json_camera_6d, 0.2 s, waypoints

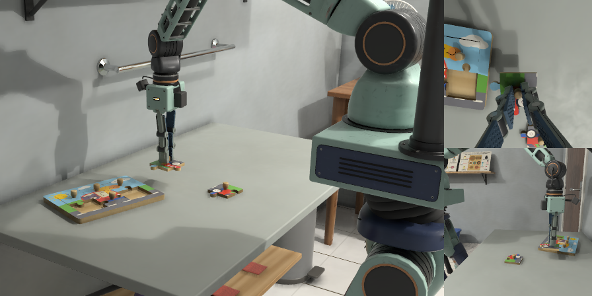R -142 14 1532, -2 95 30, 39 -27 88, 13. Base. Camera 1303, 3 -95 -30
{"arm": {"position": [-0.142, 0.014, 1.532], "rotation": [-0.921, -0.135, 0.366, 0.389, -0.270, 0.880], "gripper": 0.013}, "base": [0.000, 0.000, 0.000]}

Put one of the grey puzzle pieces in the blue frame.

{"arm": {"position": [-0.156, 0.020, 1.513], "rotation": [-0.735, -0.219, 0.642, 0.678, -0.208, 0.705], "gripper": 0.008}, "base": [0.000, 0.000, 0.000]}
